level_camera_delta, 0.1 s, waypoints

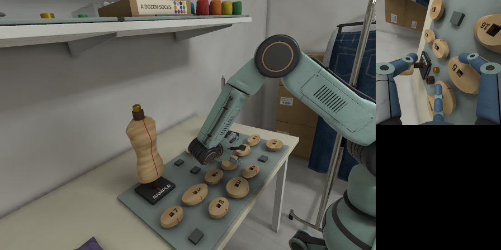R 144 473 736, 53 48 70, -43 86 -26, 86, tips 0 -52 147, 44 25 147, -44 25 147. Base. Camera 569, -4 41 91, 99 10 0

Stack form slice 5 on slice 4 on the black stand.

R500515500500500500501t500499500i500500500m500500500 B500500500
